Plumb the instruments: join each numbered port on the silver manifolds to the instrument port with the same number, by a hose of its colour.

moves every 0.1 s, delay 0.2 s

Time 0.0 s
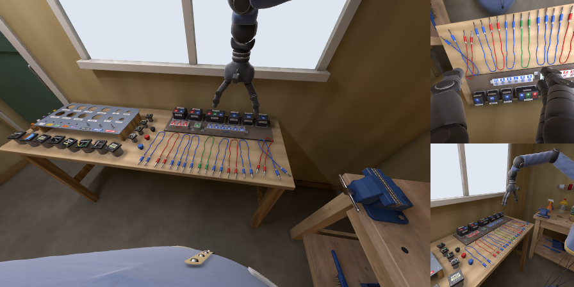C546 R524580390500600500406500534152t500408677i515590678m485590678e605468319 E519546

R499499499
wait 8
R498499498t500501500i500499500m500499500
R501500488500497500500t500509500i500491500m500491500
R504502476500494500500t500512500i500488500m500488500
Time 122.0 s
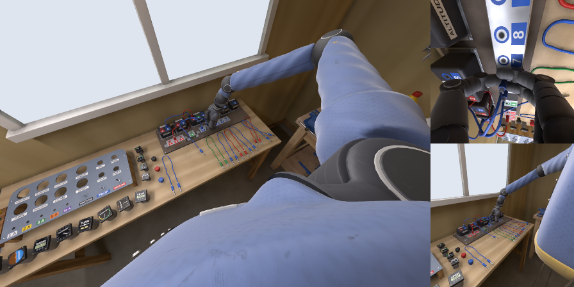C557 R487698424463593501535515408000t500486658i515499657m485517662e605558389 E476557

R498481495512502480500i500514503m500500499e457475516
R497482496511502483500m500497499
R498486498508501487500
Ri500502501m500498500
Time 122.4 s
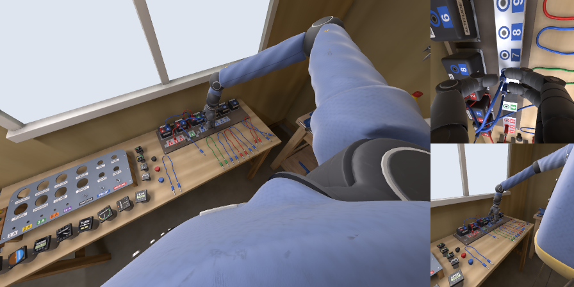C557 R487692423483597515537520409013t500482658i515514659m485520660e594551394 E476557

Rt500500501
R501499499
hold
hold
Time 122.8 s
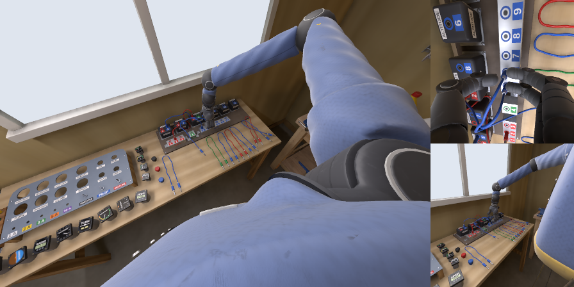C557 R488690424491598520538522410014t500481658i515517660m485518660e586547396 E476557

hold
R498499498
hold
R499499498
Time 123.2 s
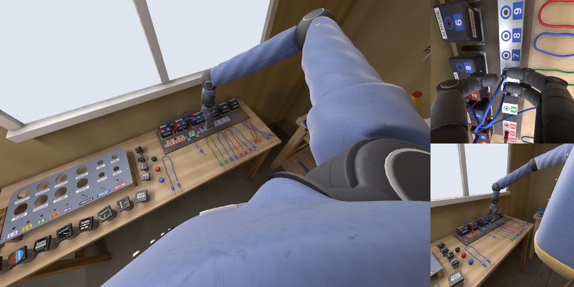C557 R487690424492598520538521410014t500481659i515517660m485518660e585547396 E476557

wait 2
Rt500505500i500495500m500495500
R498498501500501499500
R498498502t500505500i500495500m500495500
R497498503t500504500i500495500m500495500
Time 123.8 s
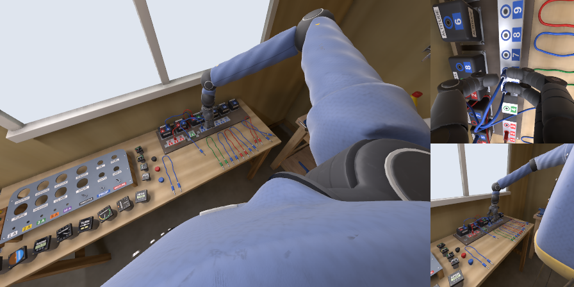C557 R487690423492598520538521410009t500484659i515515660m485516660e585547396 E476557

R498499502t500504500i500495500m500495500
R498498502t500504500i500495500m500495500
R499499500t500501499i500498499m500498499
R499501499t500508495i500493496m500493496
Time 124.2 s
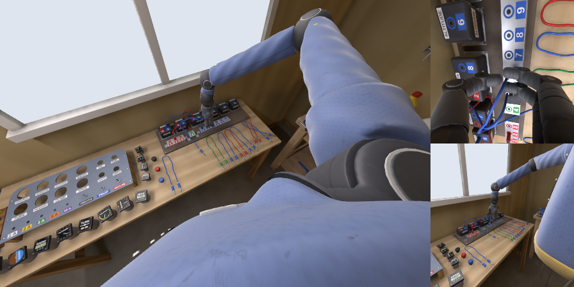C557 R486690425493598520538521410000t500489659i515509660m485510660e583547397 E476557

R499504499t500514490i500488493m500488493
R499504499t500518487i500485491m500485491
R499504498t500516489i500486492m500486492
R500504498
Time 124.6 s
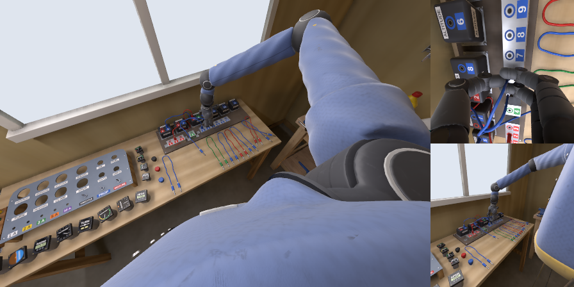C557 R486691426493598520538521410000t500495656i515504658m485504658e583548397 E476557

R500504498500500500500t500515490i500487492
R500504498t500513492i500488493m500491495
R500505498
R500506498i500487493m500490494
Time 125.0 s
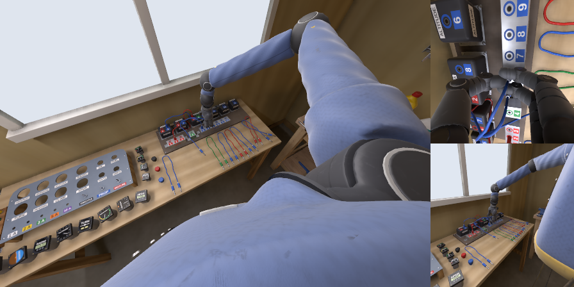C557 R486693426493598519538521410000t500496655i515503658m485501657e583549397 E476557

R500508498t500514492
R501510498501500500500i500487492
R501510498t500514491m500489493
R501510498
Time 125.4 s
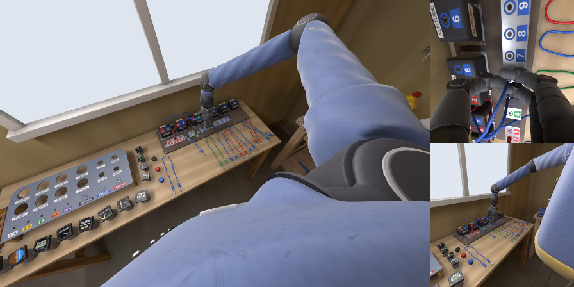C557 R486694426492598519538521410000t500496654i515503657m485501657e582550397 E476557

R501511498i500487493
Rt500514493m500490494
hold
hold
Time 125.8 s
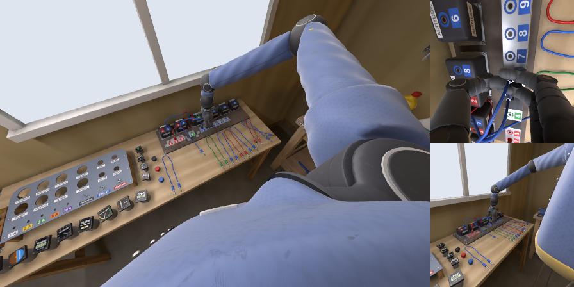C557 R485695427492598520538521410000t500496652i515502656m485501656e582551398 E476557

R502506497t500511495i500490495m500492496
R502502496t500501500i500500499m500502500
R502501495t500488505i500512503m500513504
R503501494t500484506i500516504m500517504
R503500493t500484506
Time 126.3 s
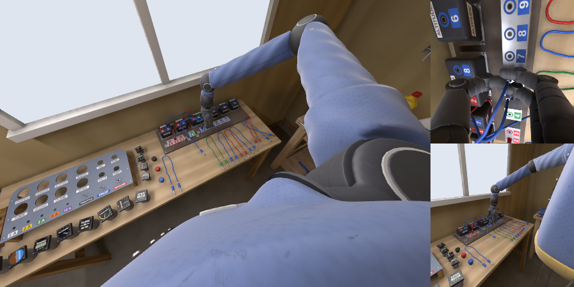C557 R486694426492598520538521410000t500495653i515504657m485502656e582551397 E476557

R504497492t500493502i500512503m500513504
R509488493500500501500i500505501m500509503
R514476494498500502500i500501500m500502501
R525467493494499506500i500499500m500499500
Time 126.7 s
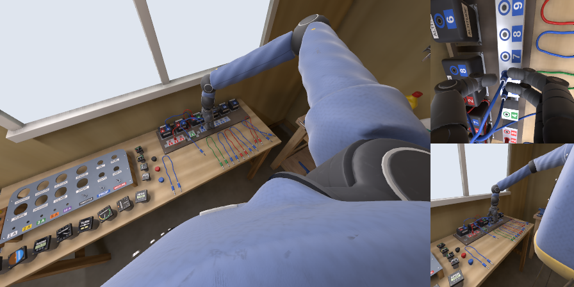C557 R487694423492598520538521410017t500480659i515519660m485518660e584551396 E476557

R531462491490499510500e562484479
R527470480488505507500
R511482466489513500500
R492498457491519491500
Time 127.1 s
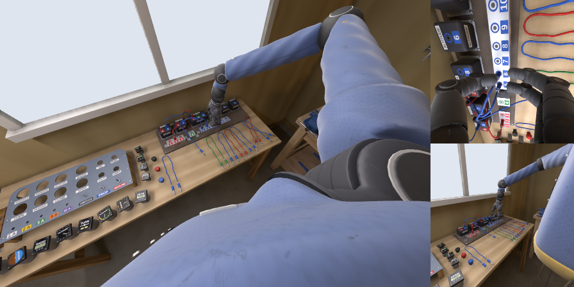C557 R498680420483598511536516408017t500480659i515519660m485519660e602544391 E476557

R478510455493521485500e444512521
R472517454494522482500e426517523
R472519453494523481500e419518520
R473519453492523481500e418521515
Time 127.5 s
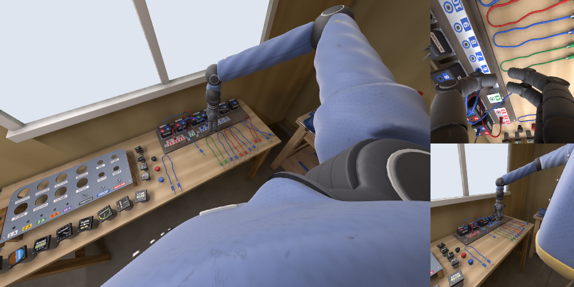C557 R494681403497600502511502401016t500480659i515519660m485519660e595545393 E476557

R473519453490523482500e423525509
R475526456490521484500e429522504
R479538465492517488500e433517501
R486541477494511492500e452518498
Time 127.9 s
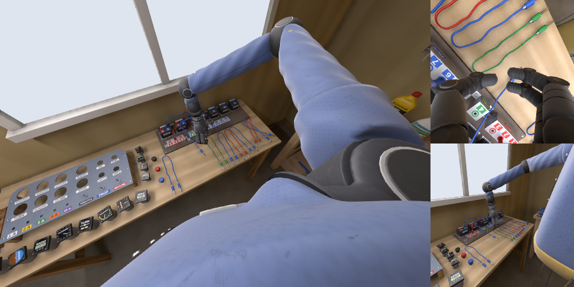C557 R485690384520597487477492403016t500480659i515519660m485519660e565553399 E476557

R493533490e476521497
R499521497e492516498
R501509499
R500500499501501500500
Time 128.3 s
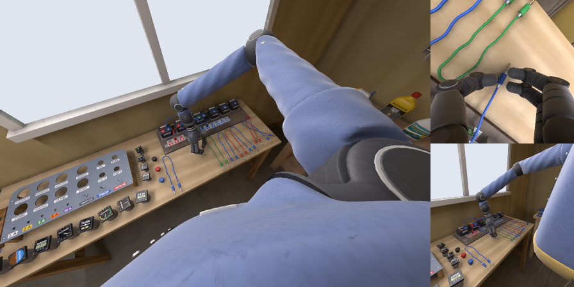C557 R481706376527593477463488408016t500480659i515519660m485519660e545561399 E476557

hold
R498499498500500500500
R498500499500501500500
R498500501500505501500
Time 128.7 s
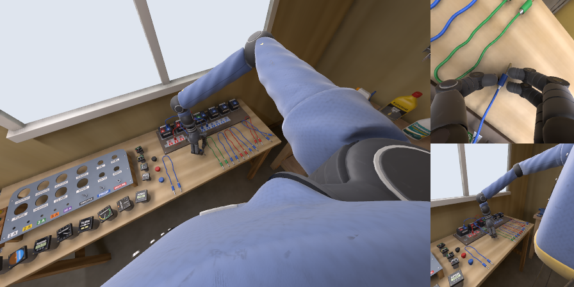C557 R480707376527594477463489408016t500480659i515519660m485519660e544562399 E476557

R498501501500506501500
R499503500
R499504499
R499504499
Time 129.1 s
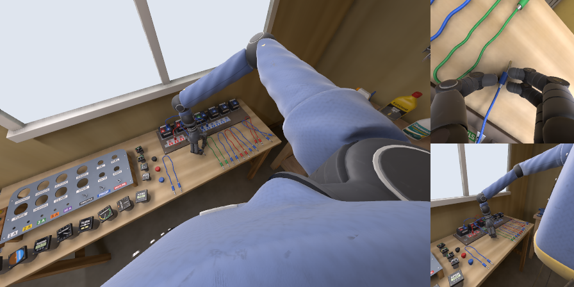C557 R480707377525594476458488410016t500480659i515519660m485519660e546564399 E476557

R499504498
R500504498
R500498499
hold
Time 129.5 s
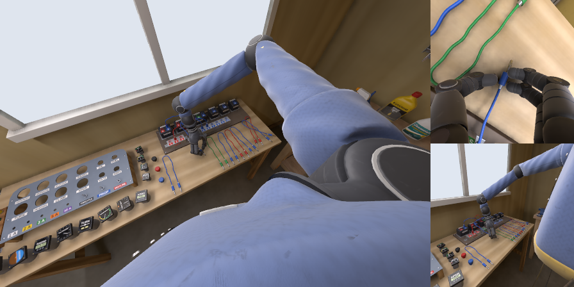C557 R479710376525594476458488410016t500480659i515519660m485519660e545565399 E476557

hold
hold
hold
hold
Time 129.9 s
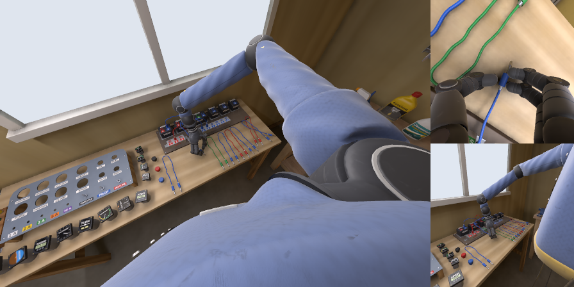C557 R480710377525594476458488410016t500480659i515519660m485519660e545565399 E476557

Rt500502500i500497500m500497500
R499499499t500505500i500495500m500495500
Ri500495500m500495500
R499499499t500504500i500495500m500495500
Rt500504500i500495500m500495500
Rt500501500i500495500m500498500
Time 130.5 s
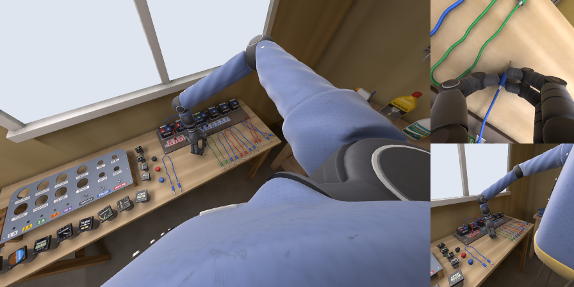C557 R479710377525594476458488410008t500484659i515515660m485515660e545565399 E476557

Rt500498499i500494499m500500499
R500500498t500503498i500498498m500497498
Rt500507496i500498497m500494497
R500500498
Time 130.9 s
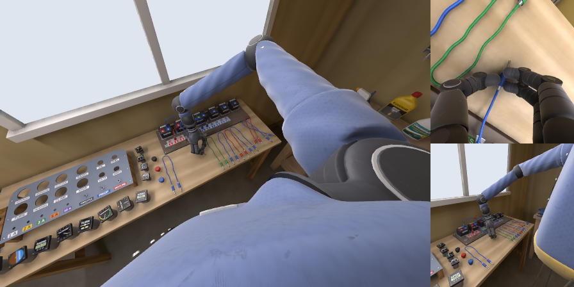C557 R479710377525594476458488410004t500484659i515510661m485513661e545565399 E476557

R500500499t500507496i500498498m500493497
R500500499i500498499
R500500498
R500501498t500507496i500497499
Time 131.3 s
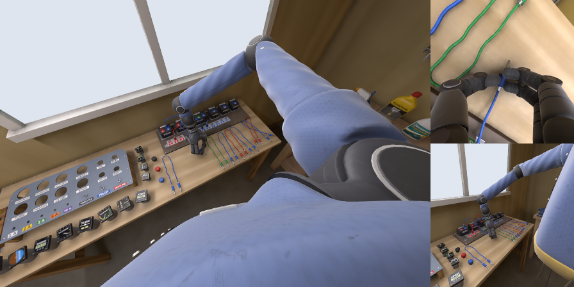C557 R480710376525594476458488410003t500486659i515509659m485513660e545566399 E476557

Rt500508495m500492496
Rt500509495i500496499m500491496
R500500499
hold
